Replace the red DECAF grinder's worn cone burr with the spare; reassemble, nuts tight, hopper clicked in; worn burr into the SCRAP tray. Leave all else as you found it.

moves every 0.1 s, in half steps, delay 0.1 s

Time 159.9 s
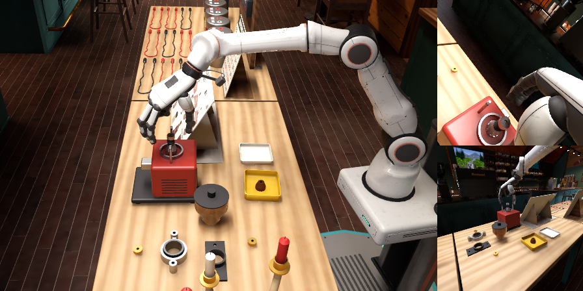C536 R468688527500600500410500457098t522506677i533624678m509628678r486557594l470555585e598612531

Rt500510500i500489500m500488500
Rt500509500i500488500m500488500
Rt500509500i500488500m500488500
Rt500509500i500488500m500488500
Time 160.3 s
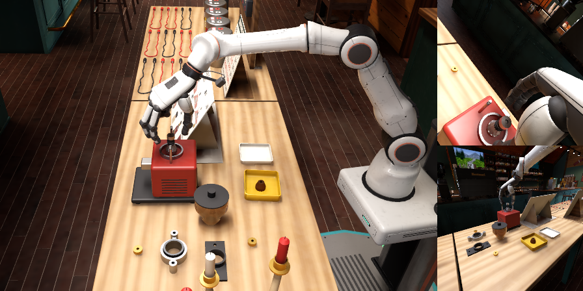C536 R468688527500600500410500457070t522520677i533610678m509613678r486557594l470555585e598612531

Rt500509500i500487500m500488500
Rt500510500i500494500m500487500
Rt500510500i500494500m500494500
Rt500505500i500499500m500499500
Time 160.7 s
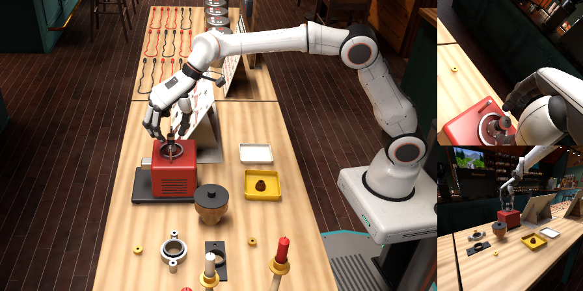C536 R468688527500600500410500457044t522531677i533595678m509597678r486557594l470555585e598612531

Rt500506498i500493498m500496498r500500499l500500499
Rt500501500i500498500m500498500r500499500l500500499
Rt500504499i500498499m500498499
Rt501515497i499494499m500495498r500500497l500501498
